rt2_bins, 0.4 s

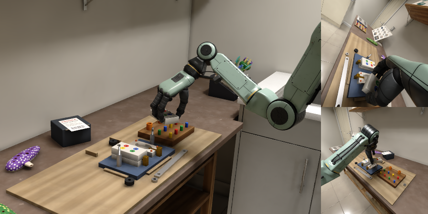R 562 209 958, 15 5 -99, 18 98 7, 52, tips 19 19 149, 31 90 150, 8 91 149, -14 51 67. Base. Camera -459 1140 1477, 71 -62 -33, -64 -76 5

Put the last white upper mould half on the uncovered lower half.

0 132 174 99 127 127 215 172 128 128 128 128 128 128 128 128 128 128 128 128 128 128 128
